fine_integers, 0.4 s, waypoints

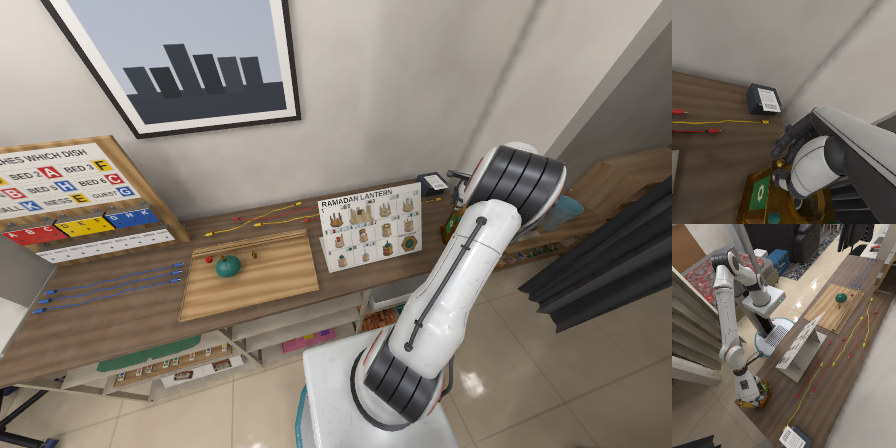R 560 -542 949, 1 0 -100, 76 -65 1, 16, tips 19 46 176, 39 82 178, 7 85 177, -14 59 88, -31 59 79. Base. Head -15 48. Camera 18 134 1597, 65 -17 -74, -26 -97 0
55952,-54244,94911,28464,13208,185,1592,1892,4626,17642,3873,8221,17846,670,8474,17725,-1412,5947,8786,-3094,5858,7943,0,0,0,-2603,8366

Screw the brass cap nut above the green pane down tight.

55905,-54237,94884,28467,13198,182,0,1788,6593,17219,3418,6686,17517,1322,7635,17397,-1418,5950,8808,-3055,5860,7939,-3,-2,-2,-2613,8367
